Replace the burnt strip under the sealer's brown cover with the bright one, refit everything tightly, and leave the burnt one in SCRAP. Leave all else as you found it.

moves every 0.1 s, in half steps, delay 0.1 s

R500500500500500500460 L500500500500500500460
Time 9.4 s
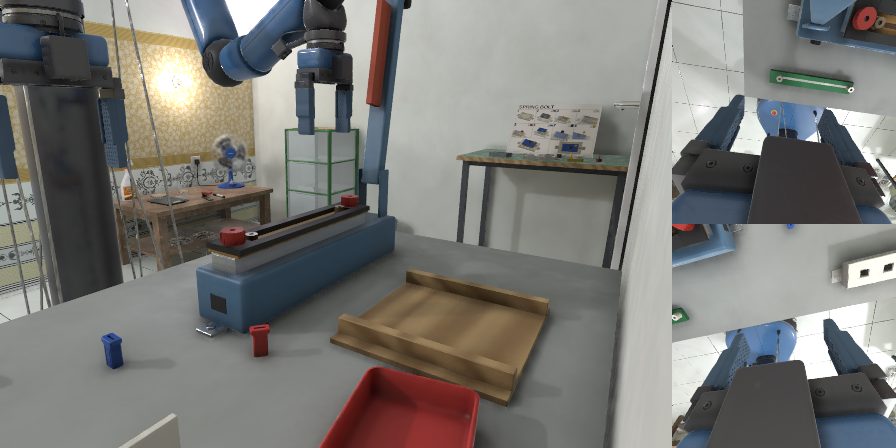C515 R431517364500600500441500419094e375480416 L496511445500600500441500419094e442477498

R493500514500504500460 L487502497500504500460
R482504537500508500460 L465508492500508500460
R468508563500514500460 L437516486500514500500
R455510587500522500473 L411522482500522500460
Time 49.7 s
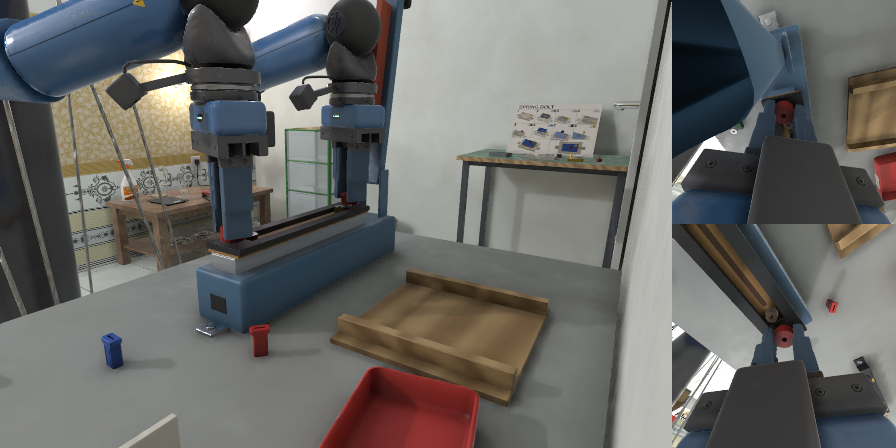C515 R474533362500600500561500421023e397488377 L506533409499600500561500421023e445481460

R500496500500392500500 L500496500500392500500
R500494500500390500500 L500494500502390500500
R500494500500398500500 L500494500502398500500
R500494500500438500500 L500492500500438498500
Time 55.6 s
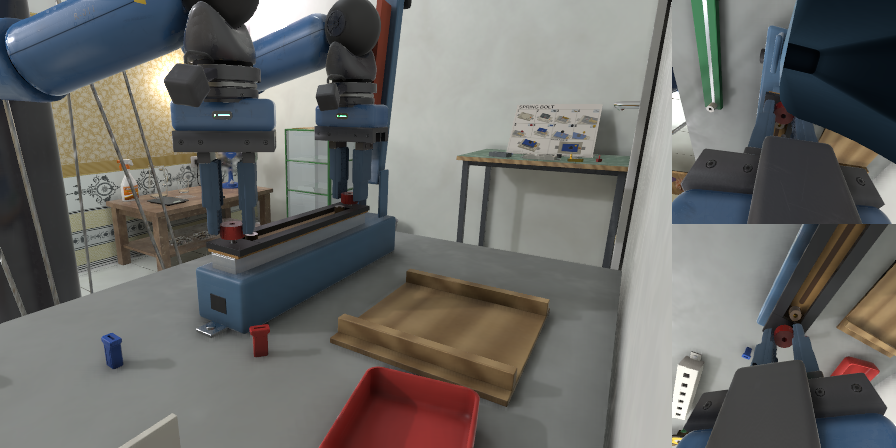C515 R474533362500600500600500510023e397488377 L506533410500600500590500456024e445481460

L500494498500426498500
L500498500500472498500
L500500500
hold
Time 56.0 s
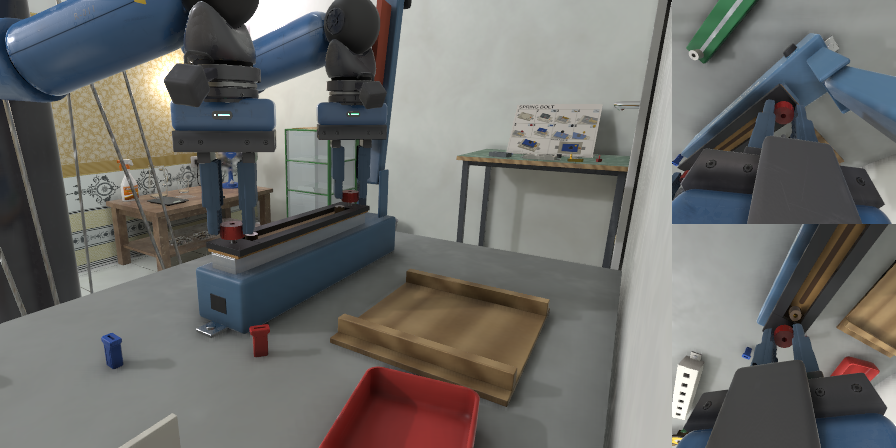C515 R474533362500600500600500510023e397488377 L506533409500600500600500510024e445481460

L500498500498500500500
hold
L500498500500500500500
hold
hold
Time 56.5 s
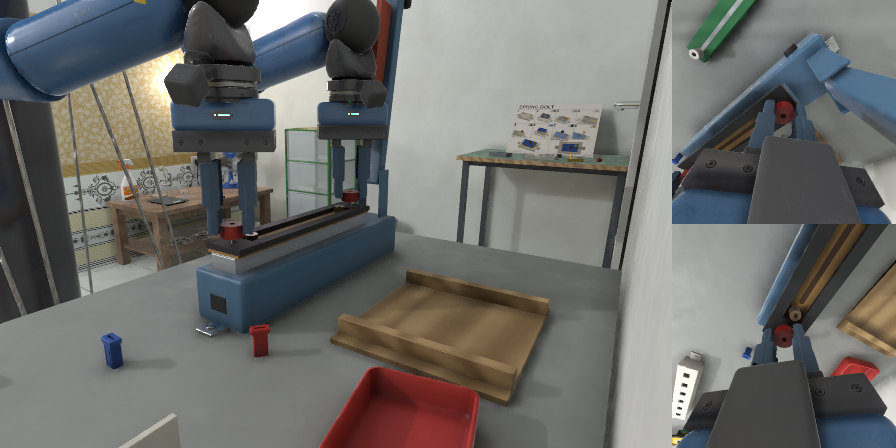C515 R474533362500600500600500510023e397488377 L506533409500600500600500510024e445481460

R498490500 L500490500
R498478500 L500480500
R497474503500512500500 L501476496500512500500
R493478506500530500500 L504476491500530500500
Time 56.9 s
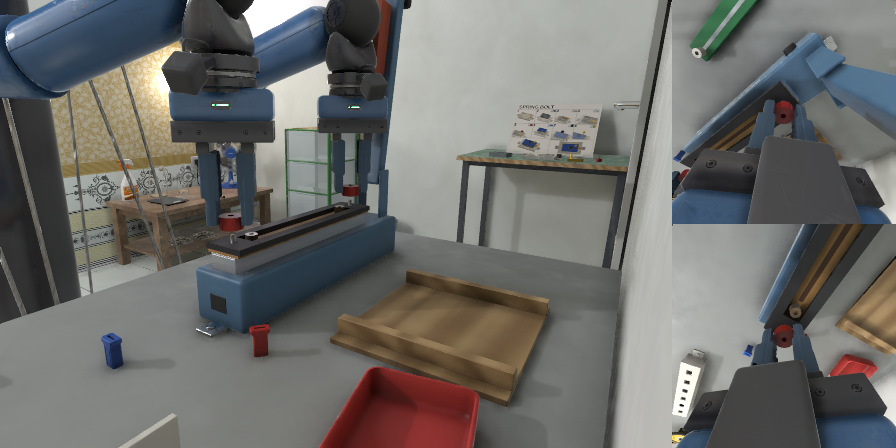C515 R474530362500600500600500508023e397488377 L506530409500600500600500508024e445481460

R484486510500556500500 L508484484500556500500
R477496514500580500500 L510496475500580500500
R473502517500594500500 L511502471500594500500
R472504519500602500500 L513502470500602500500
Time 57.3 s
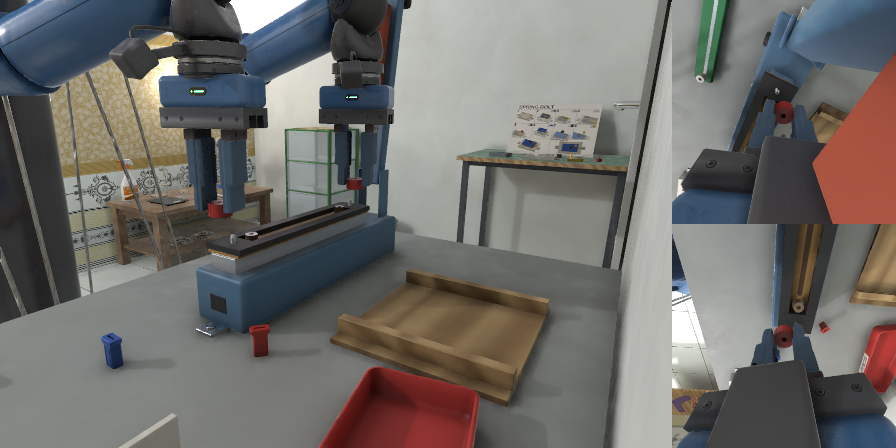C515 R470527365500600500595500469023e394488377 L508527406500600500595500469024e448479457

R470504522500604500500 L515502470500604500500
R470502522500604500500 L515502468500604500500
R472502519500604500500 L515502468500602500500
R472502519500604500500 L515502470500602500500
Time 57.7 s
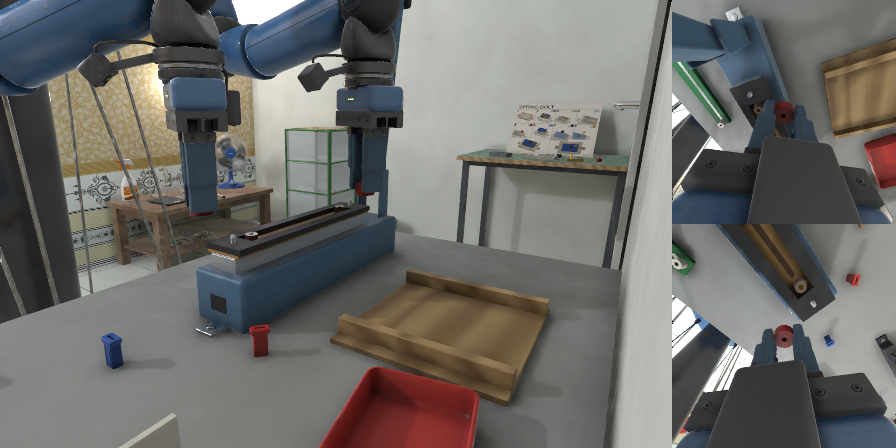C515 R464528369500600500544500410023e387488378 L511528399500600500544500410024e452475452

R472504519500602500500 L513502470498602500500
R473506517502596500500 L512504472498596500500
R479524513502578500500 L511522477500578500500
R484548512500558500500 L508546482500558500500
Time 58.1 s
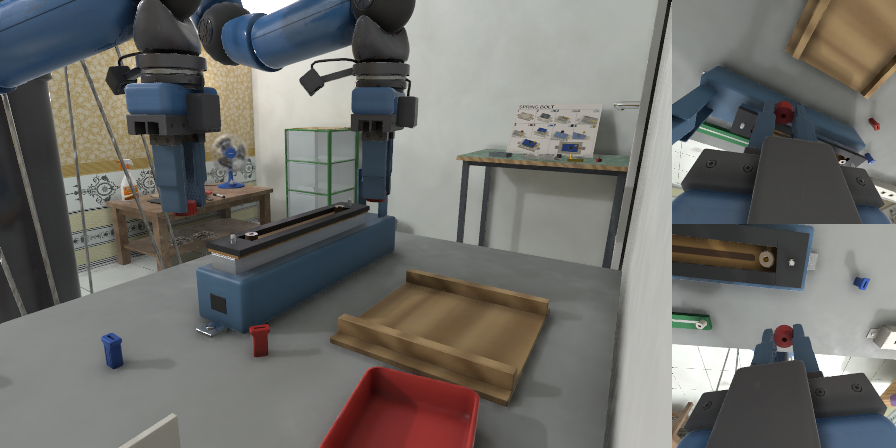C515 R457530373500600500462500407023e380487378 L515530391499600500463500407024e456471447

R489572507500534500500 L505568488500534498500
R497586503 L503584497500512498500
R500578500 L500578502
R500562500500500500500 L500562500
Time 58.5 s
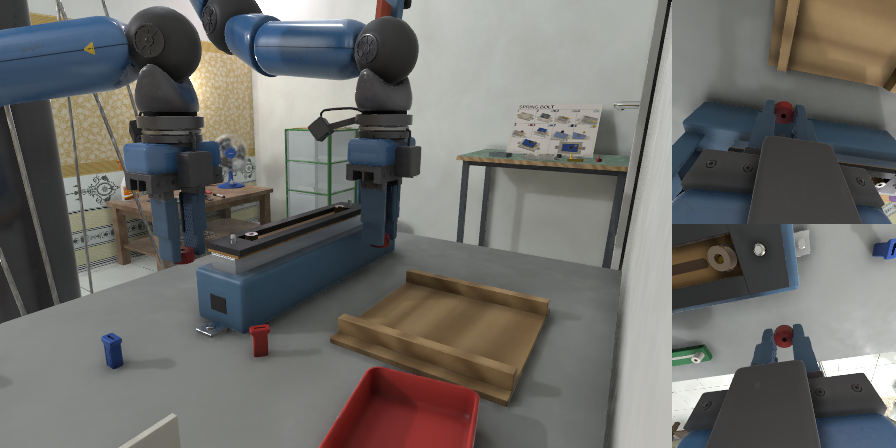C515 R455546375500600500444500417023e376486378 L516546389500600501444500417024e459467443

R500542500 L498542500
R500526500 L498524500
R500516500 L500518500
R500514500 L500514500
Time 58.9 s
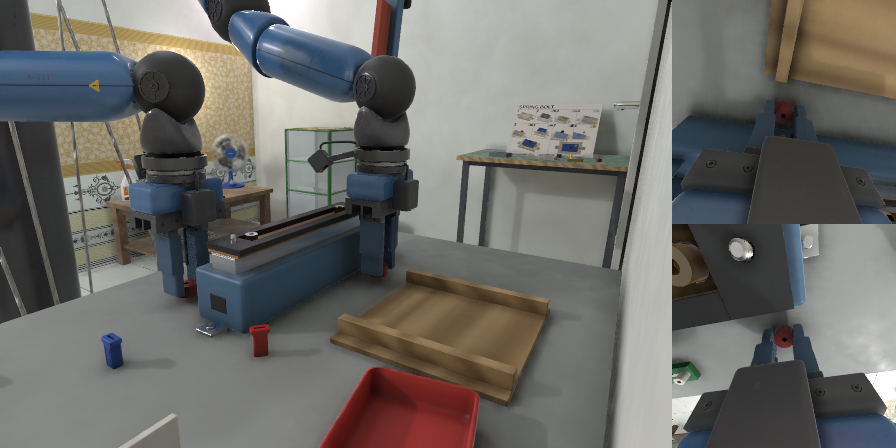C515 R456555375500600500444500417023e376486378 L515554389500600500444500417024e462464440

R500510500 L500508500
hold
L500500500
hold
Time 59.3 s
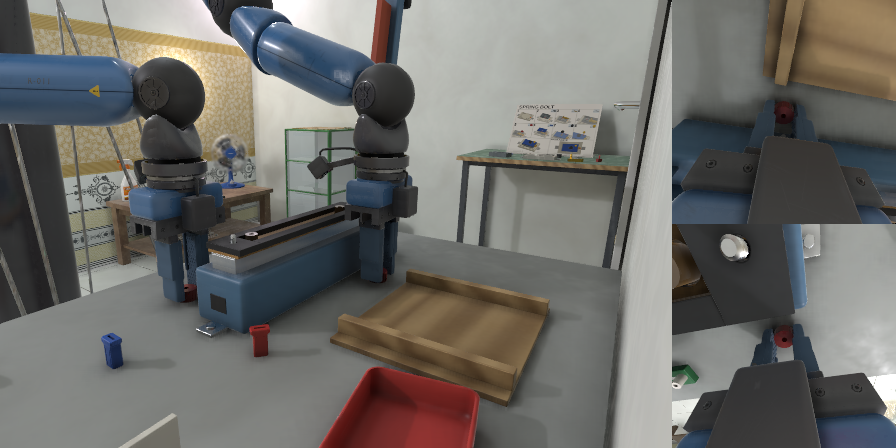C515 R455556375500600500444500417023e377486378 L515556389500600500444500417024e463462439

hold
hold
L502502500
hold
hold
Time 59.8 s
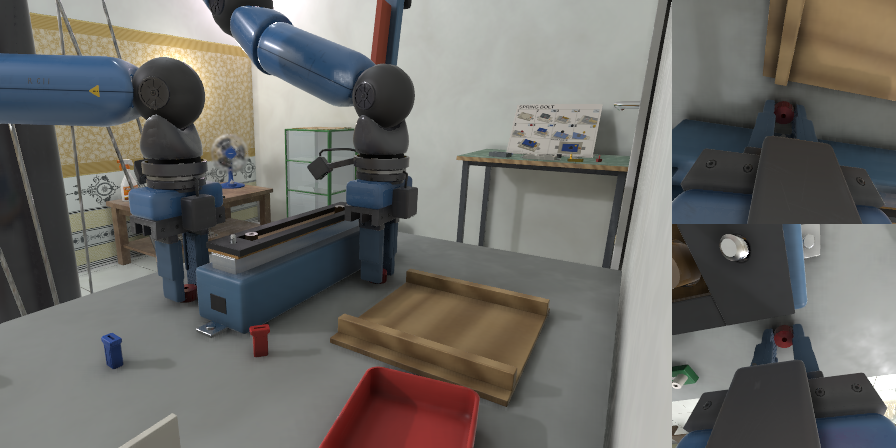C515 R456556375500600500444500417023e377486378 L515556390500600500444500417024e464462439

R500500500
hold
hold
L500500500
R500500500500500500540 L500500500500502500516
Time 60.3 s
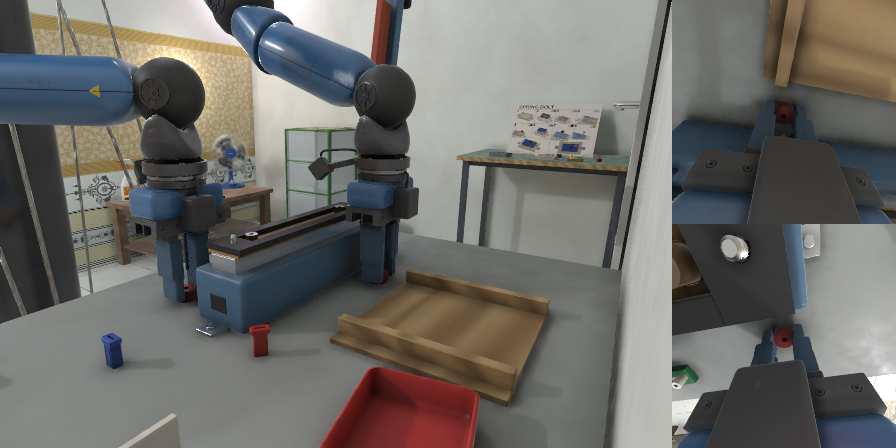C515 R456556375500600500444500417023e376486378 L516556389500600500444500417024e464462439

R500500500500500500540
R500500500500500500540
R500500500500500500538
hold
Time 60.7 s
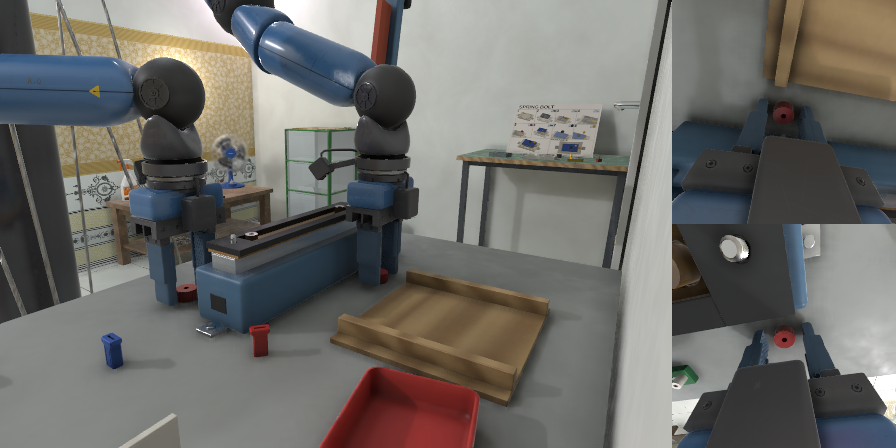C515 R456556375500600500444500417052e377486378 L516556389500600500443500418040e464462438

hold
hold
hold
hold
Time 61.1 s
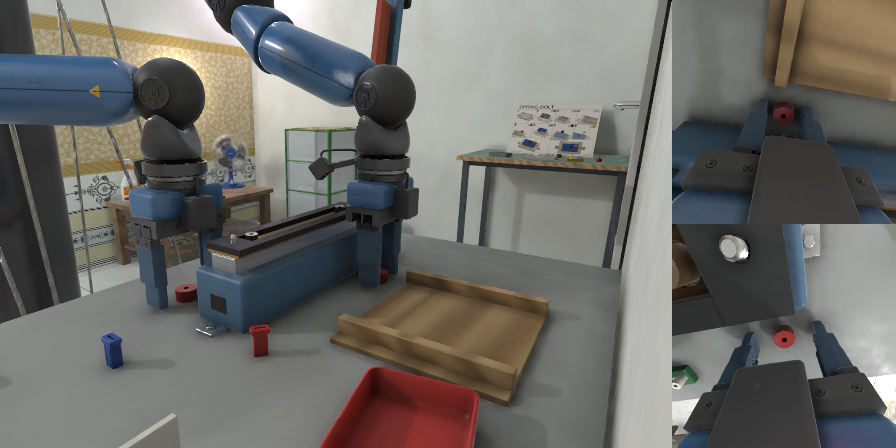C515 R456556375500600500444500417068e377486378 L516556389500600500443500418040e464462438

L500488500
L500468500
R500488500 L500444500
R498470500 L498422500
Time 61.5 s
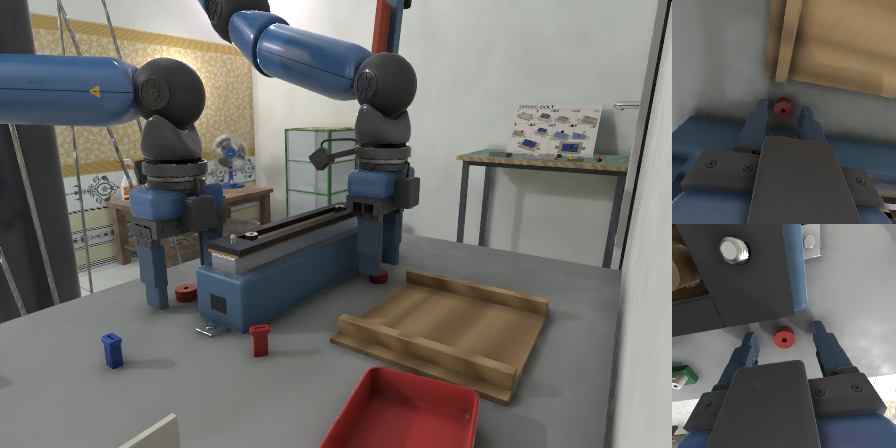C515 R456556375500600500444500417068e377486378 L516552389500600500443500418040e462464440

R498446500 L497414503
R500424500 L497416503
R500412500 L486430512
R500408500500498500500 L471450523
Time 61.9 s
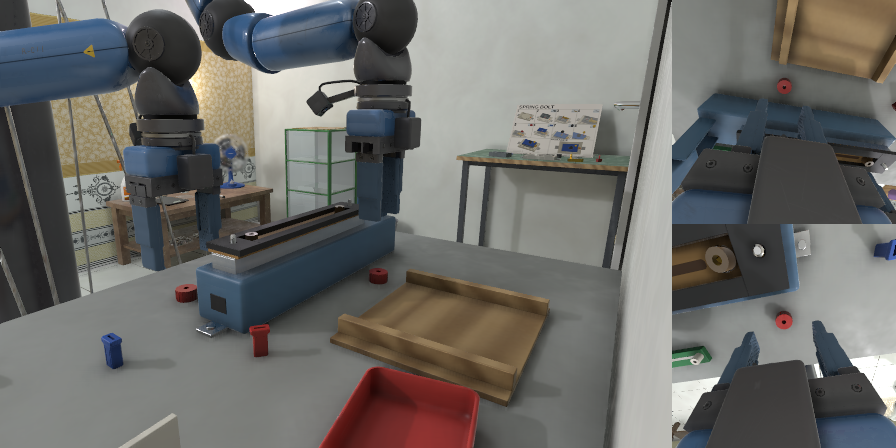C515 R456542375500600500444500417068e376486378 L515533390500600500443500418040e458469445

R511420502500478500500 L454470538
R523442503500452502500 L438488550
R534466504500434502500 L428500558
R538484503500424500500 L424502561
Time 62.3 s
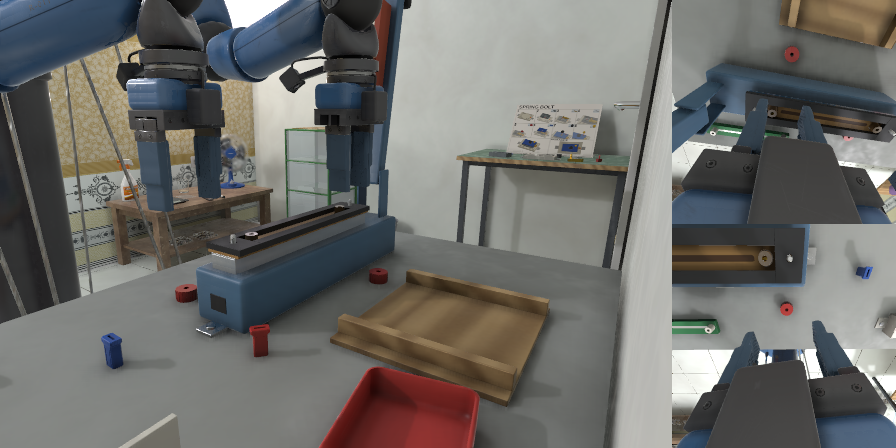C515 R459527375500600500466500406068e380487378 L504527399500600500443500418040e448477453

R537496501500420500500 L434500567
R537498501500420500500 L447498579
R540496505500420500500 L464496574
R545498508500420500500 L481496558
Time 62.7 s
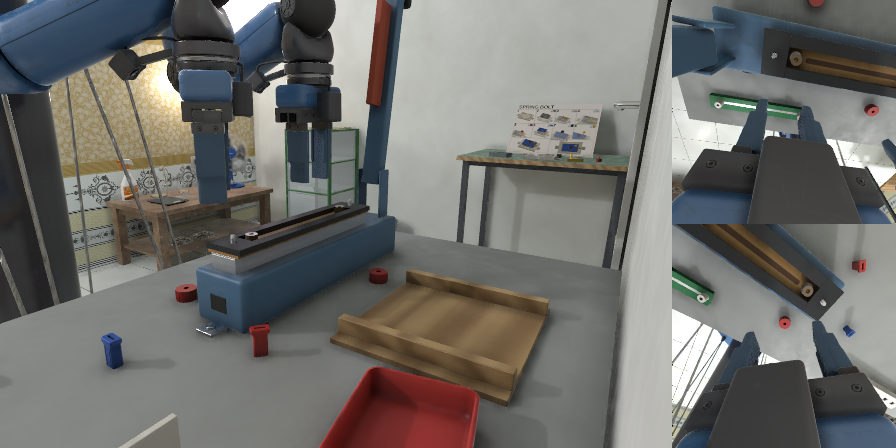C515 R468526375500600500527500404068e389488378 L490527415500600500443500418040e434485467

R556500518500424500500 L492498535
R571502532500432500500 L497500513
R575508540500448500500
R565514538500464498500
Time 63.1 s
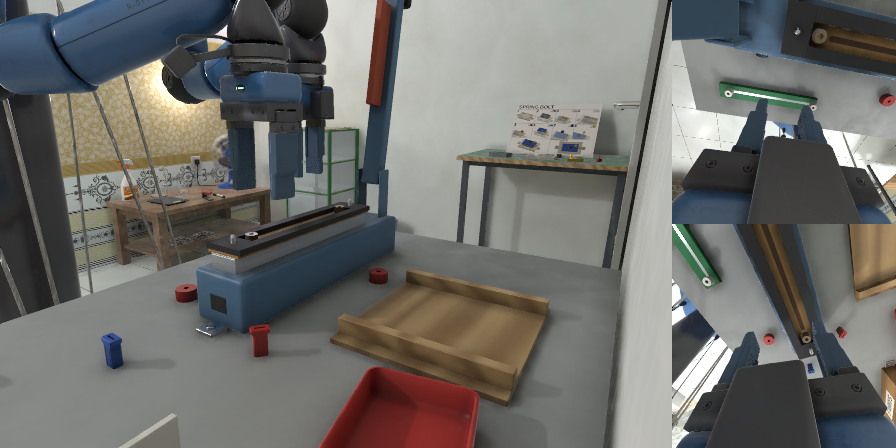C515 R481526381499600500573501432068e403488378 L489526421500600500443500418040e430487472

R543526527500478498500
R522542515500490500500
R508548506502496500500
R500544502
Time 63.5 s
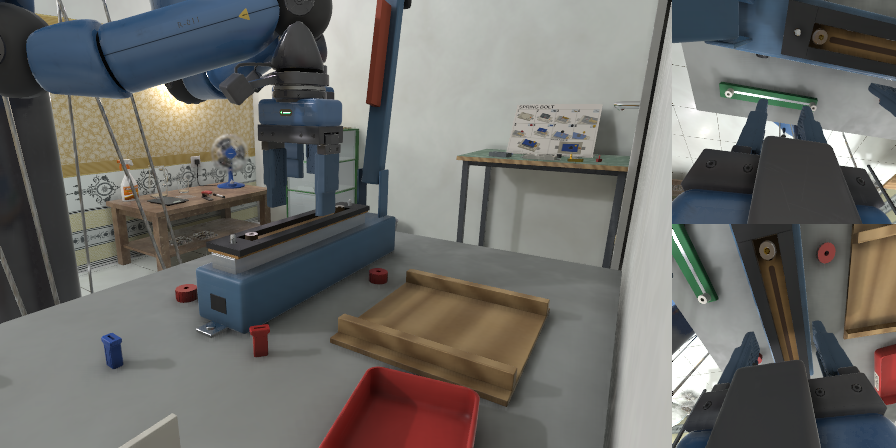C515 R490534386499600500583501444068e412487379 L489526421500600500443500418040e430487472

R498530499
hold
R500502500
hold
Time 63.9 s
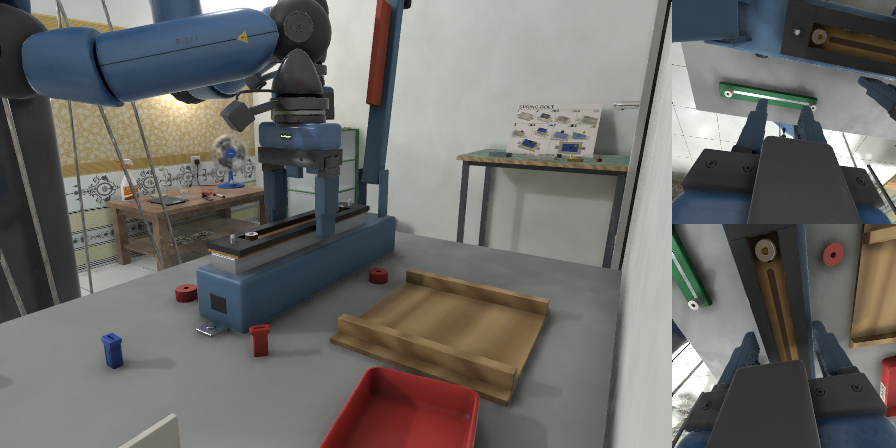C515 R490539386500600500583501444068e411487379 L489526421500600500443500418040e430487472

hold
R500498500
hold
R502498500
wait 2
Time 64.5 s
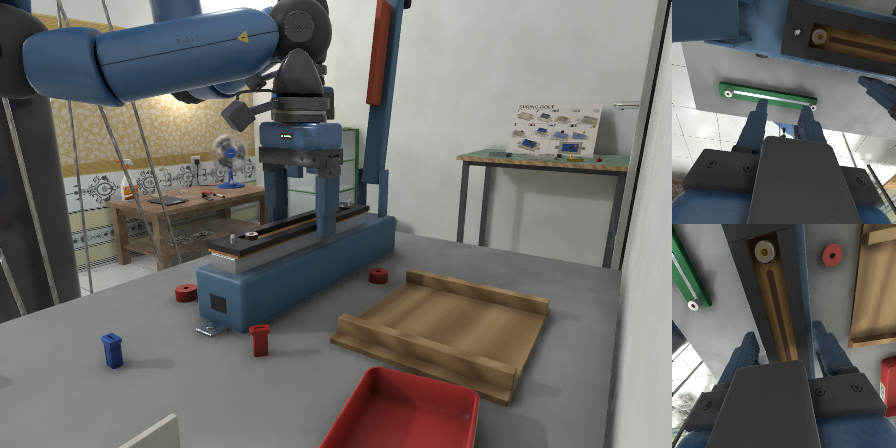C515 R490539386500600500583501444068e411487379 L489526421500600500443500418040e430487472

R500498500500500500477
hold
hold
hold
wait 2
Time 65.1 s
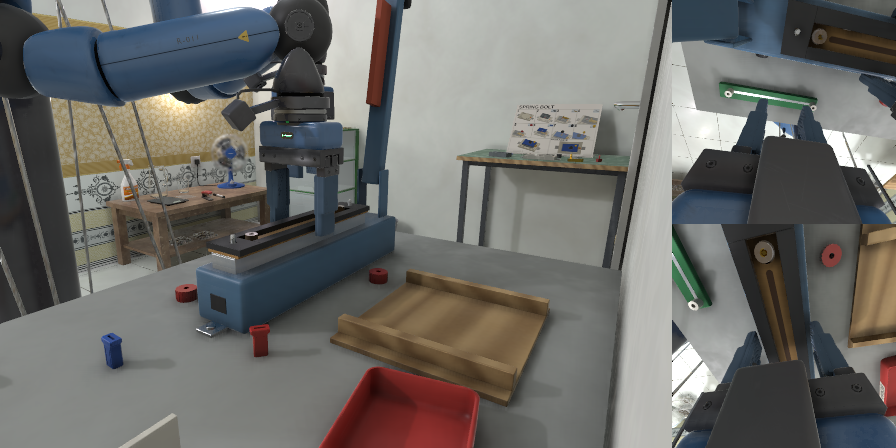C515 R490539386500600500583501444056e411487379 L489526421500600500443500418040e430487472

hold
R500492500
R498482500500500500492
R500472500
